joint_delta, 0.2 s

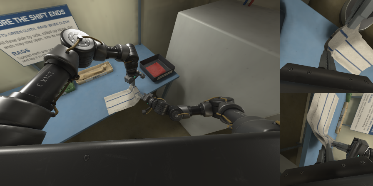R joints 43 32 -101 114 33 -42 -73, 482 -23 77, 70 58 -41, 1 56 83, 3. L joints 92 -5 -123 66 -59 15 33, 579 27 83, 1 -1 -100, -76 65 -2, 2. Torso joints 839. Base. Head -3 57. Camera 120 -3 671, 54 -3 -84, -5 -100 0

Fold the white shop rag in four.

R530482486530491434431497 L523537510566506484486499 B500500500
